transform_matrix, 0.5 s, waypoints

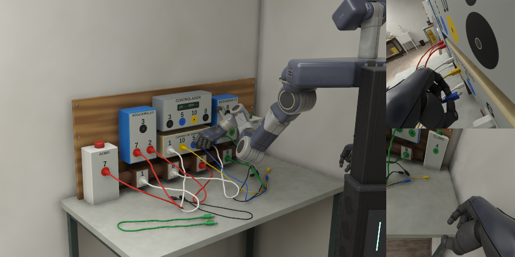R 339 -95 117, 10 32 -94, 97 16 16, 13, tips 14 27 125, 15 67 126, 6 44 75, -10 40 66, -21 39 60. L 504 494 145, 16 35 -92, 54 -81 -22, 0, tips 17 -36 105, 19 -57 107, 7 -45 62, -10 -43 56, -22 -42 51. Base. Camera -1441 694 769, 96 -8 -26, -8 -100 1
right matrix: -0.205 0.973 0.102 0.339 0.932 0.162 0.324 -0.095 0.299 0.162 -0.940 0.117; gripper: 0.013; thumb: 0.014 0.027 0.125; index: 0.015 0.067 0.126; middle: 0.006 0.044 0.075; ring: -0.010 0.040 0.066; little: -0.021 0.039 0.060
left matrix: 0.827 0.540 0.156 0.504 0.463 -0.813 0.354 0.494 0.318 -0.220 -0.922 0.145; gripper: 0.000; thumb: 0.017 -0.036 0.105; index: 0.019 -0.057 0.107; middle: 0.007 -0.045 0.062; ring: -0.010 -0.043 0.056; little: -0.022 -0.042 0.051
base: 0.000 0.000 0.000

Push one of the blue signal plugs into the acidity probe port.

right thumb: 0.015 0.027 0.125; index: 0.016 0.066 0.126; ring: -0.010 0.039 0.065
left matrix: 0.802 0.590 0.099 0.515 0.530 -0.777 0.340 0.502 0.277 -0.220 -0.935 0.148; thumb: 0.020 -0.059 0.090; index: 0.025 -0.031 0.083; ring: -0.010 -0.044 0.055; little: -0.021 -0.041 0.051
